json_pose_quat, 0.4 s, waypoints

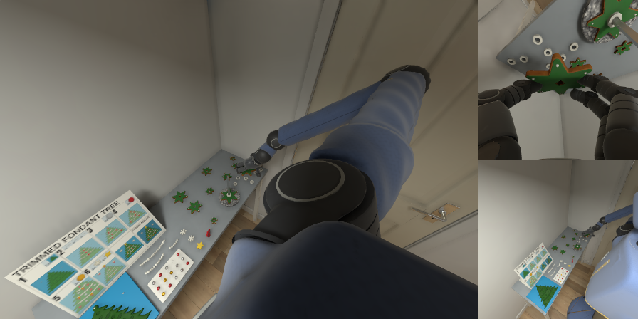R 458 -677 177, 49 -24 -84, 58 81 10, 55, tips 0 -40 168, 15 42 169, -15 34 167. Base. Head -55 43. Camera 98 -79 898, 42 -60 -68, -82 -57 0
{"arm": {"position": [0.458, -0.677, 0.177], "rotation": [0.283, 0.306, 0.908, -0.039], "gripper": 0.055, "thumb": [0.000, -0.040, 0.168], "index": [0.015, 0.042, 0.169], "middle": [-0.015, 0.034, 0.167]}, "base": [0.000, 0.000, 0.000], "head": [-0.966, 0.743]}

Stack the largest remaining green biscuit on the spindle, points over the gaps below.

{"arm": {"position": [0.493, -0.592, 0.249], "rotation": [0.281, 0.309, 0.908, -0.037], "gripper": 0.041, "thumb": [0.000, -0.034, 0.167], "index": [0.015, 0.034, 0.167]}}
